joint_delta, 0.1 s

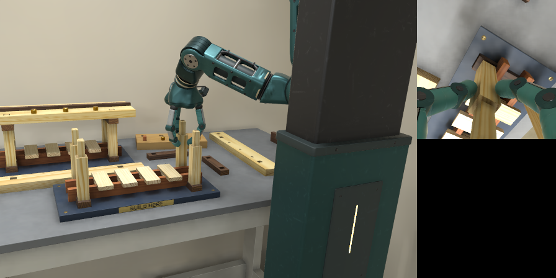R joints -50 -14 125 -29 -83 -135, 286 162 118, 0 1 -100, -100 -1 0, 24, tips 0 -20 152, 17 10 152, -18 11 152. Torso joints 812. Base. Camera -656 543 425, 86 -42 -28, -42 -90 5

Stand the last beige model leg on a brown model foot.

R500499494500507503485t500505498i489497495m511496495 B500500500
